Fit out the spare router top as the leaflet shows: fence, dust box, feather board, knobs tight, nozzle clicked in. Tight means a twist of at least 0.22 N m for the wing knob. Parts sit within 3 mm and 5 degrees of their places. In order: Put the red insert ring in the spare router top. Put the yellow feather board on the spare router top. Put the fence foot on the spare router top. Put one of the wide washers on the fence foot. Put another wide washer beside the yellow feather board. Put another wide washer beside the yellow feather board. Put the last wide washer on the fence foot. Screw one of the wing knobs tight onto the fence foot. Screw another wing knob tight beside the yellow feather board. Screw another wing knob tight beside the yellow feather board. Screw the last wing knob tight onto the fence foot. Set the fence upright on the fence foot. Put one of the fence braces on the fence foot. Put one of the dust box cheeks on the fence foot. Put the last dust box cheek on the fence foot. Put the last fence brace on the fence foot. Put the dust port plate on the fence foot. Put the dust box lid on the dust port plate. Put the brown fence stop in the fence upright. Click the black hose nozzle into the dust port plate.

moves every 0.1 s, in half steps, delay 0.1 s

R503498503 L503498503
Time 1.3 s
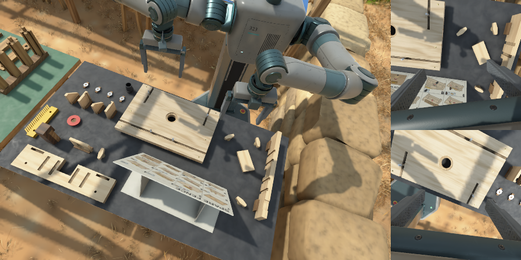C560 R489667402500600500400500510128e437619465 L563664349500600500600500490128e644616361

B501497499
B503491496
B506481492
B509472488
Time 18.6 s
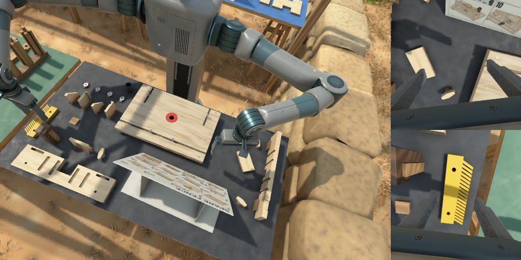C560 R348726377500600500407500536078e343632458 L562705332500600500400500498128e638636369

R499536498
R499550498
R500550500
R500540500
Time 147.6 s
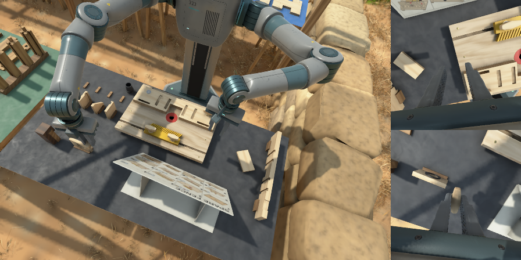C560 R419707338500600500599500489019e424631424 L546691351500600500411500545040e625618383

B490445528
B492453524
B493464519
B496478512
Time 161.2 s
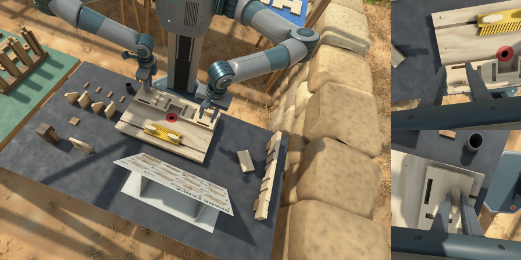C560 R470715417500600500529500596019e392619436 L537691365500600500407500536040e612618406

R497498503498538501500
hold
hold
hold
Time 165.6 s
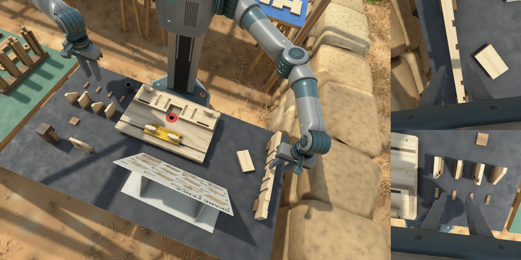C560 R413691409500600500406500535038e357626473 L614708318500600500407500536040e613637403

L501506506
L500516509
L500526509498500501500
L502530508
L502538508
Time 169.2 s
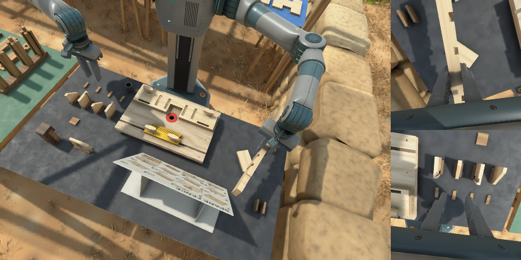C560 R413691409500600500406500535038e357627473 L592694333501600499422501563021e626626412

L367498583503552501500
L367498583503552501500e476490487
L366498582501552502500e470490483
L366498582501552502500e461488478
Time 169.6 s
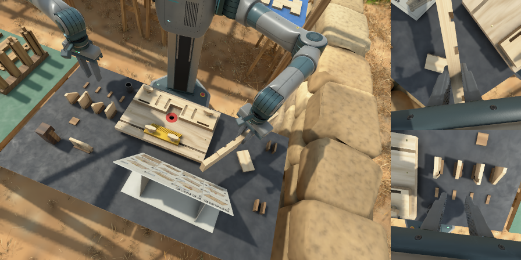C560 R413691409500600500406500535038e357627473 L571694346501600499443501582021e626626412

L367498583501552502500
L368498583501552502500
L368498581500552500500
L368500581500550500500
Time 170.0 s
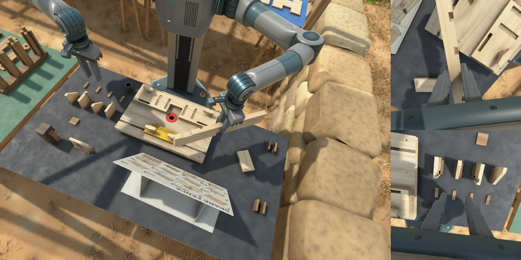C560 R413691409500600500406500535038e357626473 L551694358500600499469501595021e620624409

L368498583500550500500e419494462
L368498583503552501500e415492464
L370498582503552501500e407488466
L370500582501552502500
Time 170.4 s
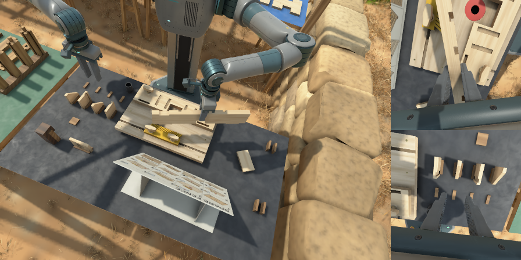C560 R413691409500600500406500535038e357626473 L530695371500600499497501600021e608622403

L370500582500550500500
L378502578500548500500
L405518561500538500500
L440534541501524502500
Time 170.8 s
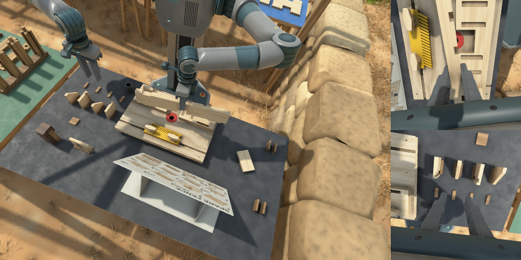C560 R413691409500600500406500535038e357626473 L509695384501600499525500597021e592621398

L472534521501512502500
hold
hold
hold
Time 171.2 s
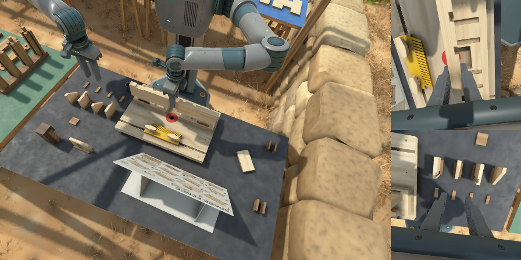C560 R413691409500600500406500535038e357626473 L501701389500600500535500594021e585624397

hold
hold
hold
hold
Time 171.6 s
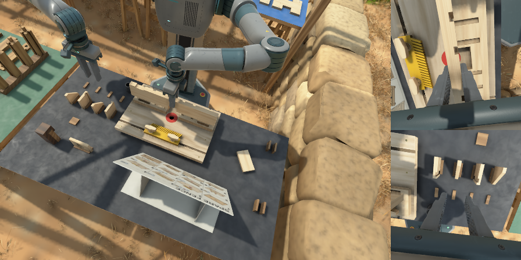C560 R413691409500600500406500535038e357626473 L501701389500600500536500593021e585624396

L506496499
hold
hold
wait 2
L503510503
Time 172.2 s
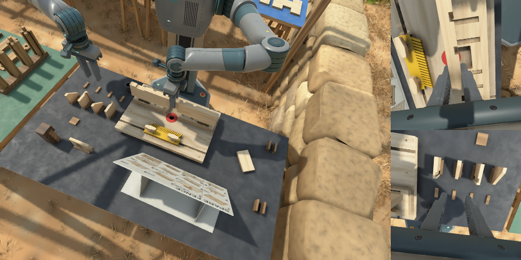C560 R413691409500600500406500535038e357626473 L502701388500600500536500593021e586624396

L504522505501500502500
L504528505
L503522503
L503516501
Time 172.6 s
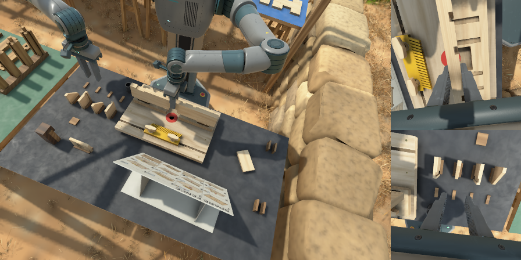C560 R413691410500600500406500535038e357626473 L502704389500600500535500593021e586626396

L501512502
L502514504
L503514503
L503512503
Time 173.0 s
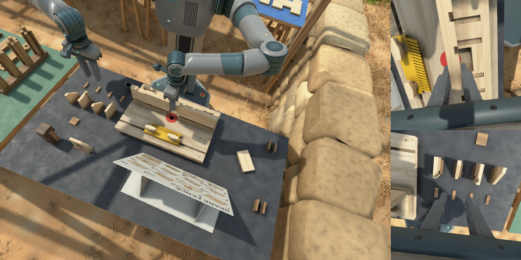C560 R413691410500600500406500535038e357626473 L502707389500600500536500593021e586628396

L503510501
L503508501
hold
hold
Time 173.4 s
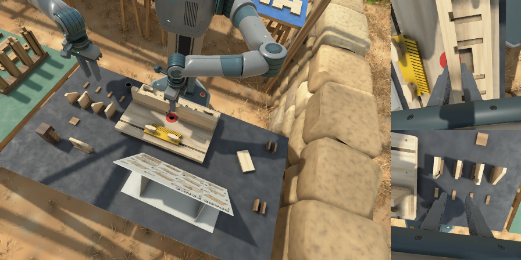C560 R413691410500600500406500535038e357626473 L502709389499600500536500593021e586630396

hold
L503500503500500500519
hold
hold
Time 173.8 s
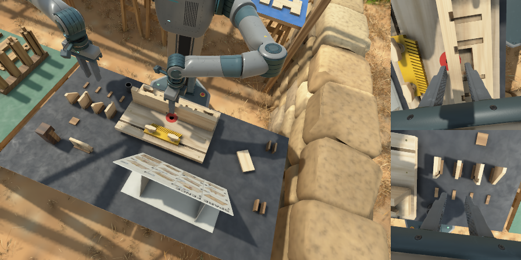C560 R413691410500600500406500535038e357626473 L502710389500600500536500593040e586630396

hold
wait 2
R492502502500500500494 L501488502e498490501
R480510500 L501474502
R454522501 L501448502
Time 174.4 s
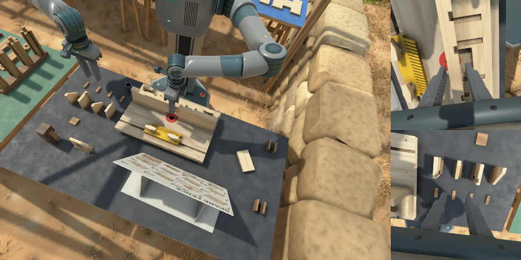C560 R412691409500600500406500535032e357627473 L502709389500600500536500593040e586630396

R430534501 L504428500
R403548500 L514414491498498501500
R383560499e471532553 L529416476500496500500
R369566498498500501500 L554440451500490500500
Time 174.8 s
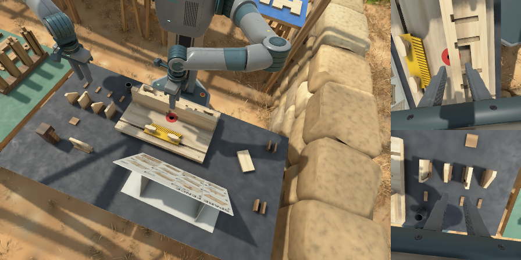C560 R401697409500600501406500535032e354630479 L503698388499600500535500594040e587624397

R369568497 L580466426500484500500
R383570499 L603492404500478500500e569508517
R409566498 L620508392500476500500e572516518
R441548501 L629518388500474500500e570522518
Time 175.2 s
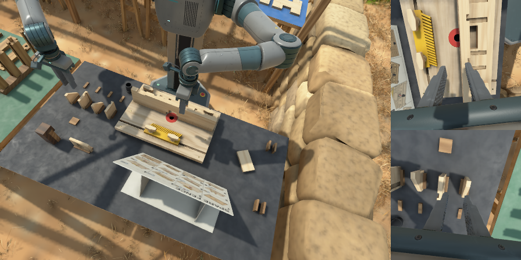C560 R381708409501600500406501535032e350636487 L515693376499600500527500596040e595622399

L634522390500474500500e566526518
L639524396499474498500e562526520
L644522405499474498500e558526520
L650522415499474498500e559522523
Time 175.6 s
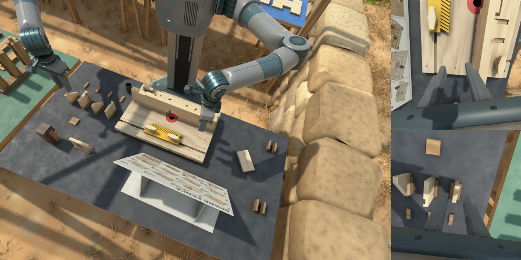C560 R375713409500600500406500535032e349638490 L532696360499600501515499599040e607625402

L655522424497472499500
L661522433497472499500
L664522440497474499500
L669522446499474498500
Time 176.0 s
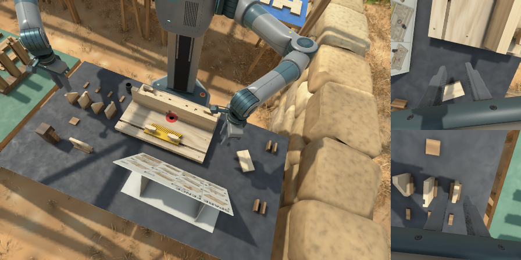C560 R375713409500600500406500535032e348638490 L559700345499600500498500600040e617628406

L667524452499474498500
L648532458499476498500
L619536467499482498500
L577530480499488498500
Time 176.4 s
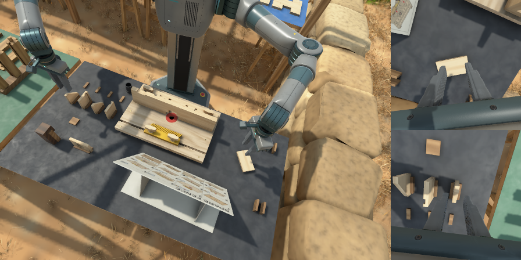C560 R375713409500600500406500535032e349638490 L584705337499600501484499599040e626633411

hold
hold
hold
hold
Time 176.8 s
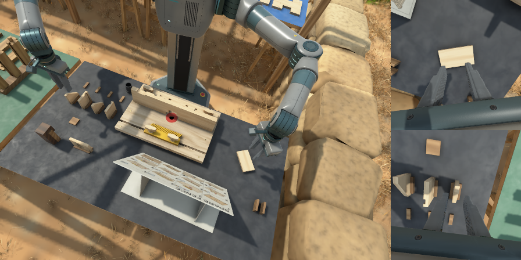C560 R375713409500600500406500535032e349638490 L591708335500600501481499598040e628635412

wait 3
L498498501
hold
hold
L499498503
hold
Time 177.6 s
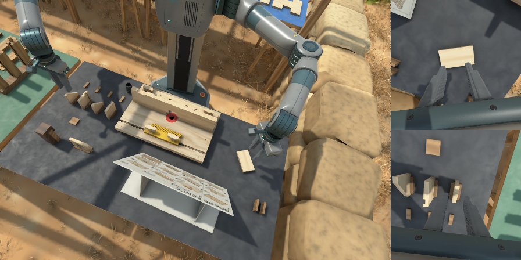C560 R375713409500600500406500535032e349638490 L591708335500600500480500598040e628635412

hold
R500518500
R500536500
R500550500
R500552500
